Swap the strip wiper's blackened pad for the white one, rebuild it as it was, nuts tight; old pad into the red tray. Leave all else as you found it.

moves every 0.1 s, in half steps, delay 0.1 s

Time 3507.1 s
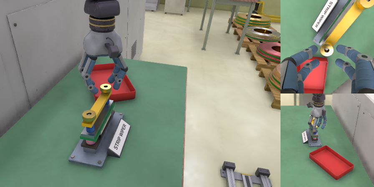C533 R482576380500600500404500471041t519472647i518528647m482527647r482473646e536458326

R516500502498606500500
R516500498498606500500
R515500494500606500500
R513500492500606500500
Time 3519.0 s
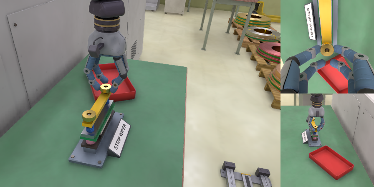C533 R483576380500600500400500500024t519480646i518520647m482512644r482489644e537458326

R481500496502382500500t499508498i502490497m500499500r500501500
R485500490502380500500t499506499i502492498m500501501r500499501
R485500490502380502500t499508498i502491497m500499500r500501500
R490500483500382500500t500506498i502493498m500501500r500499500
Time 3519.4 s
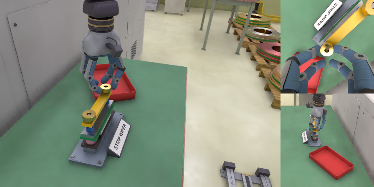C533 R480576379500600500433500426025t519479647i518520647m482512644r482489644e535458325

R492498485500382502500i502493498m500501500r500499500
R496500482500382500500t500505498i502495498m500503501r500497501
R500500482502382500500i502495498
R502500482502394500500t499507498i502493498m500500501r500499500
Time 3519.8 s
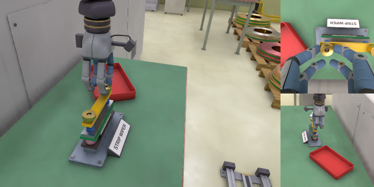C533 R479576376500600500498500400025t519479647i518520647m482513644r482488644e535458324

R505498487500414502500i502493498m500499500r500501500
R503500492500444500500t499508498i502491498m500497499r500503499
R502500496500474500500t499507498i502492498m500499499r500501499
Ri502493498
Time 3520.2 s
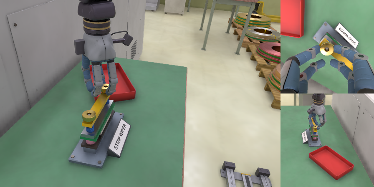C533 R480576373500600500557500418025t519479647i518520646m482513645r482488645e536457322

Ri503493498m500501500r500499500
Ri503492498m500499500r500500501
R500500500500504500500t500504499i501496499m500499500r500501500
R500500502500508500500t501500500i500499500m500499500r500501500
R498500502500520500500t500499500i500501500m500501500r500500499
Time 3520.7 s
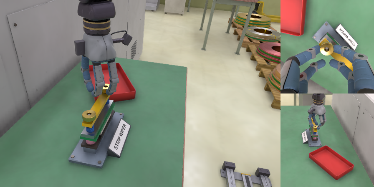C533 R480576373500600500557500417025t518479647i518520647m482512644r482489644e536457322

R496500504500534500500m500502500r500499500
R497500508500560500500t500499500i500501500r500498500
R498500514498590500500t500499500i500501500m500503500r500497500
R500500516498610500500t500495500i500505500m500506501r500494501
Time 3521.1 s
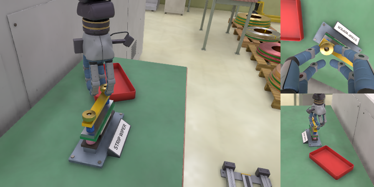C533 R479576375500600500528500404029t518477647i518522647m482513644r482488644e536457323

R500502518498616500500t500493500i500507500m500512502r500488502
R504500518500616500500t500496499i500505500m500511502r500488502
R508502517500618498500m500509501r500490501
R512500513498618498500r500494501
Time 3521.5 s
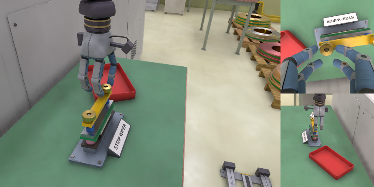C533 R479576378500600500459500409040t518471647i518527647m482523646r482478646e535458325

R513502511498618500500
R517498508500618500500m500502500
R517500504500618500500r500499500
R518500500500618500500
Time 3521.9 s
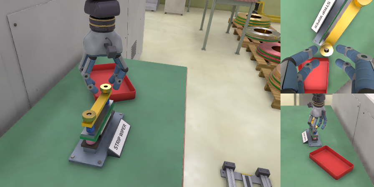C533 R482576380500600500402500478040t518472646i518528647m482527646r482473647e537458326

R518500498498618500500
R518500496498618500500
R515500492498618500500
R513500486500618500500
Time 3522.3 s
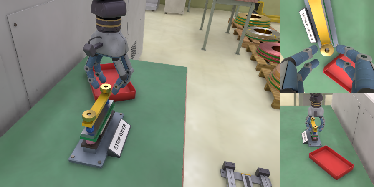C533 R486576379500600500418500557040t518472646i518528647m482528646r482472646e539457325

R508500485500618500500
R507502487498592498500
R503500494498548500500
R502500498500514500500
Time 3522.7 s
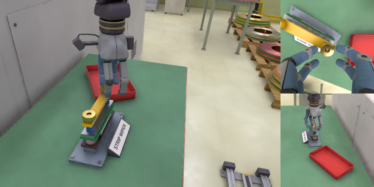C533 R488576377500600500475500597040t518472646i518528647m482528646r482472646e540456323

hold
hold
hold
Rt500503500i500496499m500497500r500503500
Rt500506500i500494499m500494500r500507500
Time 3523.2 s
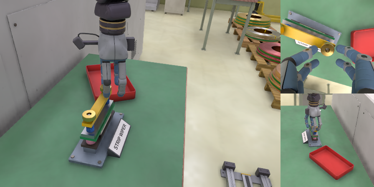C533 R488576377500600500477500597039t518472646i518527647m482528646r482472646e540455323

Rt500509500i500495500m500491500r500505500
Rt500504500i500496500m500496500r500505500
Rt500504500i500496500m500496500r500505500
Rt500501500i500498500m500499500r500502500
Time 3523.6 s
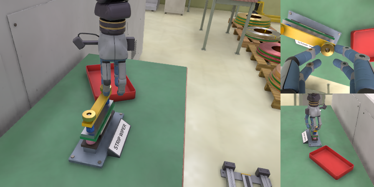C533 R488576377500600500477500597028t518479646i518523647m482521646r482479646e540455323

Rt500506498i500492498m500492498r500507498
Rt500510496i500485495m500487495r500512495
R500500500500496500500t500511496i500483494m500486495r500514495
R498500502500486500500t500512496i500482494m500489496r500511496
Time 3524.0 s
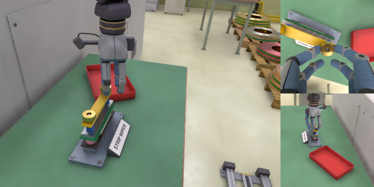C533 R488576377500600500476500597025t518481646i518521646m482510642r482490643e540455323

R498498504500468500500
R497498508500450500500
R495500511500428500500m500498500
R491500511500408500500
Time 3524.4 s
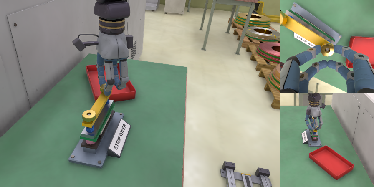C533 R487576378500600500446500584024t519481646i518521646m482507642r482493642e539456324

R489500511502396500500t499511496i500485495m500499500r500501500
R487500510502394500500t499510497i500486495m500500501r500500501
R487498508502394500500t499509497m500501500r500499500
R485500508500392500500t499508497i500488496m500502500r500499500
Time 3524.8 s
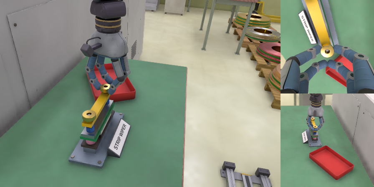C533 R485576380500600500404500528024t519480646i518521646m482507643r482492643e538457325

R482500500500392500500i501489497m500503501r500498501
R484500500500392502500t499507497i501491497r500497501
R484498498502392502500t499509497i501490497m500501500r500499500
R485500494502392502500t499511496i501487496m500498499r500502499
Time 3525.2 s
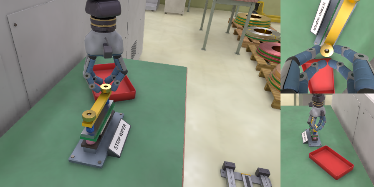C533 R482576379500600500411500455024t519480646i518520646m482510643r482490643e536458326

R485500492502392500500t499512496i501486495m500496498r500504498
R488500487500394500500i501485494m500495498r500505498
R490500485500394500500i501484495
R490498485500392502500i501486495m500498499r500502499
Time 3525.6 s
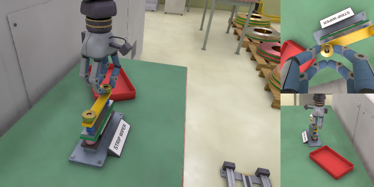C533 R479576377500600500465500406024t519480646i518520646m482507642r482493642e535458325

R496500484502392500500t499510497i501489497m500501501r500499501
R502500484502392502500t499511496i501488496m500500501
R500500484500402500500t499511496i501487496
R505500487500420500500i501488496m500500499
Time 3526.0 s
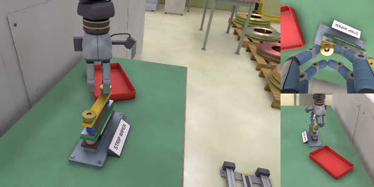C533 R479576374500600500537500407024t519480647i518520646m482507643r482492643e536457323

R501500490500446500500t499510497i501489497m500501500r500499500
R504498496500474500500t499509497i502490497m500502500r500498500
R502500498i502491497m500502501
Ri502491497r500498501
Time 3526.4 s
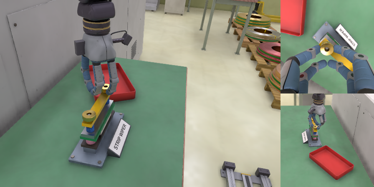C533 R480576373500600500558500419024t518480647i518520646m482508643r482491643e536457322

Rt500511496i502489496m500499500r500501500
R500500500500504500500t500505499i501494499m500499500r500501500
R498500500500510500500t500499500i500500501r500501500
R498500502500520500500i500501500m500501500r500499500
R498500504500534500500m500502500
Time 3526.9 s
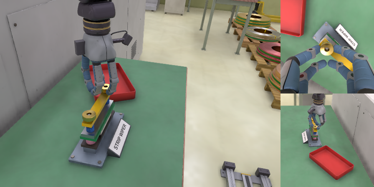C533 R479576373500600500554500416026t519478647i518521647m482508643r482491643e536457322

R497500508500560500500t500500499i500501500r500498500
R497500512498588500500t500499500i500502500m500502500r500498500
R498500516498608500500t500496500i500505500m500506501r500494501
R502500518500614500500t500493500i500507500m500514502r500487502
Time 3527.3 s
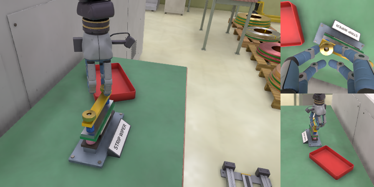C533 R479576375500600500510500400030t518477647i518522647m482510643r482489643e535458324

R504500518500616500500i500505500m500515503r500486503
R508500515498616500500t500498500r500488503
R510502515498616500500m500507502
R514502513500616500500m500504501r500496501
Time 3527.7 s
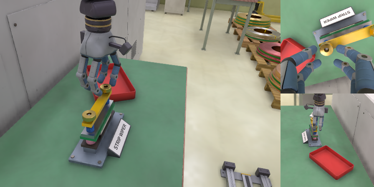C533 R480576379500600500435500424041t518471647i518528647m482525646r482475646e536458325

R515500508500616498500r500498500
R517498504498616500500
R518500502498616500500
R518500498498616500500
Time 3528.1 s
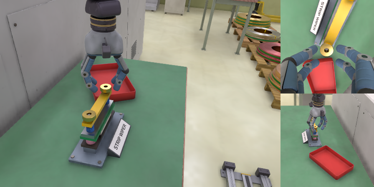C533 R483576380500600500400500496040t518472647i518528647m482528647r482472647e537458326

R515502494500616498500
R515500492500616500500
R513500488500616500500
R511498487498616500500
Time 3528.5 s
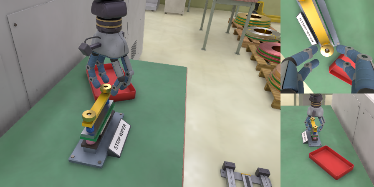C533 R486576379500600500421500562040t518472647i518528647m482528647r482472647e539457325

R508502483498616500500
R506502483498616500500
R500500482500616500500
R496500482500616498500
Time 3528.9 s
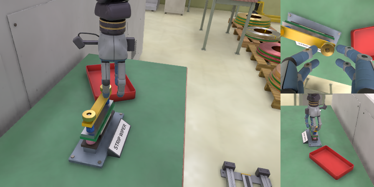C533 R488576376500600500501500600040t518472647i518528647m482528647r482472647e540455322

R492500483498616500500
R490500487498616500500
R488500487498616500500
R485500490500616500500
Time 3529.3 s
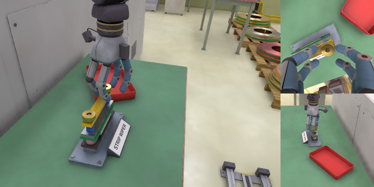C533 R486576373500600500573500568040t518472647i518528647m482528647r482472647e540455321

R483500494500616500500
R484500498498616500500
R482500500498616500500
R482500504498616498500
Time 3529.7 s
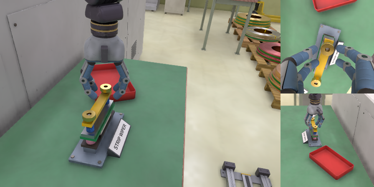C533 R483576371499600500600501493040t518472647i518528647m482528647r482472647e538455321

R486500504500592498500
R494500503500548500500
hold
R500502500500502500500
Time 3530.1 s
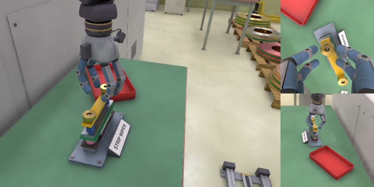C533 R481576372500600500584500445040t518472647i518528647m482528647r482472647e537456321

R500502500
hold
hold
Rt500504500i500496500m500497500r500503500
Rt500506500i500495500m500495500r500505500
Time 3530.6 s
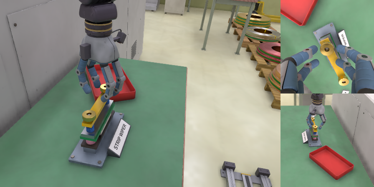C533 R481576372500600500583500444039t518472647i518528647m482527647r482473647e537456322

Ri500495500
Rt500506500i500495500m500495500r500505500
Rt500505500i500495500m500495500r500505500
Rt500501500i500495500m500495500r500505500
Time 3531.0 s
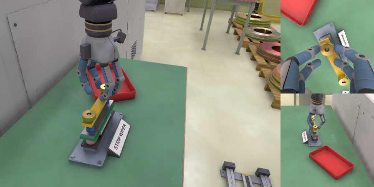C533 R481576372500600500583500445027t518479647i518522647m482521647r482478647e537456322

Rt500504498i500494498m500495498r500505498
Rt500509496i500488495m500491496r500509496
Rt500513495i500483493m500487494r500513494
Ri500484494m500489496r500511496
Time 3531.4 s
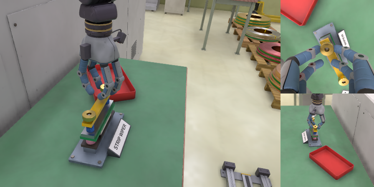C533 R481577372500600500583500445025t518480646i518520646m482512643r482488643e537456322

R500498500500494500500t500513496i500483494
R502498500500486500500
R506498497500470500500t500512496
R508498497500450500500
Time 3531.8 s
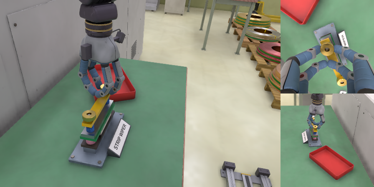C533 R481577372500600500587500450024t518480646i518520646m482507641r482493641e537456322

R512498497500426500500
R514500498500402500500t500511496i500485495m500499500r500501500
R516500500502388500500t499511496
R518500502502382500500i500485495m500500501r500500501
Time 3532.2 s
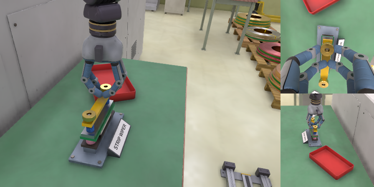C533 R484576372500600500599500514024t519480646i518520646m482507642r482493642e538455321

R517498506502380502500i500486495
R513498511500380502500t499510496m500501500r500499500
R510500515500380500500t500509497i500487495m500501500r500499500
R508500517502380500500t500508498i500488496m500502501r500498501
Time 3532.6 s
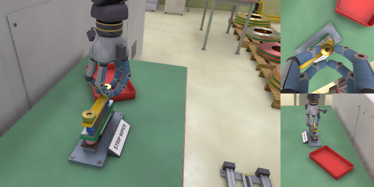C533 R487576373500600500557500582024t519481646i518521646m482508642r482492642e540455321

R508500515502380500500i501487496m500501501r500499501
R504500518500382500500m500502501r500498501
R498500518500382500500t499508497i501487496m500501500
R496500517500382500500t499507497i501489496m500502500r500498500
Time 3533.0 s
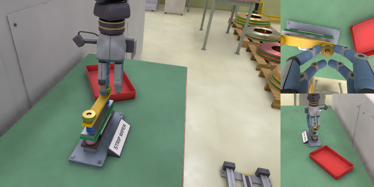C533 R488576376500600500488500599024t519480647i518521646m482509643r482491643e540455323

R492500515502380500500t499504498i501494498m500506501r500494501
R489500513502380500500i501493498m500505501r500495501
R487500512502380500500t499508498i501490497m500500501r500500501
R485500508500382500500t499507498i501490497m500498500r500502500
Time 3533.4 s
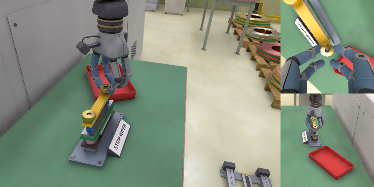C533 R485576379500600500413500549025t519480646i518521646m482514644r482486644e538457325

R483500506500382500500t499509498i501488497m500496499r500504499
R482500500500382500500t499506498i501492498m500501500r500499500
R482498498502380502500t499507498i501491498m500501500r500499500
R483500496502380502500t500508497i501491497m500500499r500500499
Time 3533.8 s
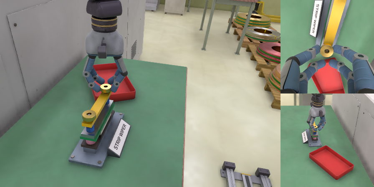C533 R482576380500600500405500470025t518479647i518520647m482512644r482488644e536458326

R485500492502380502500t500506498i501494498m500502501r500498501
R485500490502382500500t500507498i501493498m500501501r500499501
R488500483500382500500t499506498i502493498m500502501r500498501
R492500483500382500500i502491498m500500499r500500499
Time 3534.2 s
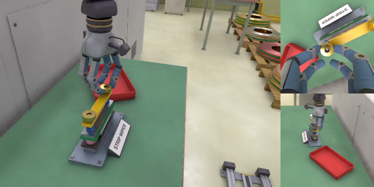C533 R479576378500600500458500409025t519479647i518520646m482513645r482486645e535458325

R496500482500382500500t499508497i502491497m500498499r500502499
R500500482502382500500i502490497
R500500482502394502500t500510496i502488496m500496499r500504499
R504498485500414502500t500506498i502493498m500502501r500498501
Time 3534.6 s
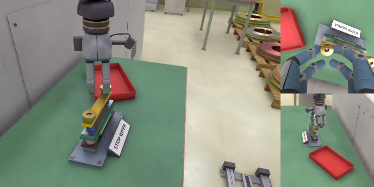C533 R479576374500600501536501407025t519479647i518520647m482511643r482488644e536457323

R503500492500444500500t499508498i502492498m500502501r500499501
R504500498500474500500i502492498m500502501
Ri502492497
Rt500509497i502490497m500498499r500502499
